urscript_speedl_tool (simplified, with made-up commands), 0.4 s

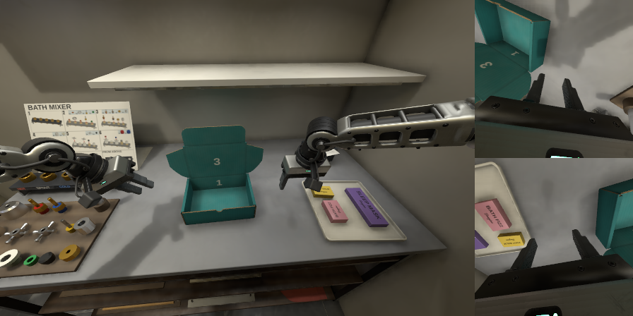R 182 378 344, -2 98 19, -100 0 -7, 70. L -280 359 317, 39 85 36, -88 45 -12, 36. Base. Head -8 38. Camera 1291, 0 62 79, 100 0 0

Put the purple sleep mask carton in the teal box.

right: speedl(in_tool([0.023, -0.221, 0.003, 0.01, 0.19, 0.04]), a=5)
right: rq_move(92)
left: speedl(in_tool([0.000, 0.000, 0.000, 0.00, 0.00, 0.00]), a=5)
left: rq_move(171)
set_base([0.000, 0.000, 0.000])
set_head([0.00, 0.00])
